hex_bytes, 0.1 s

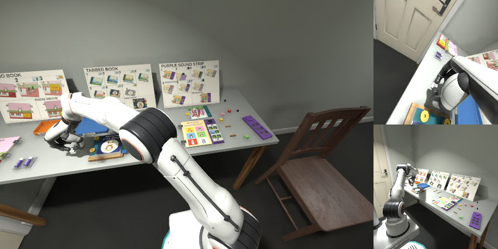R -556 576 405, -2 100 1, -100 -2 -7, 4, tips 24 48 155, 25 83 157, 9 63 92, -14 59 82, -31 58 74. Base. Camera 639, 0 70 71, 100 0 0

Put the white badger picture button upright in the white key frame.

7DD7427B67D77F28FFFF68008008008008008008008077F380080B7F4800800800800800800
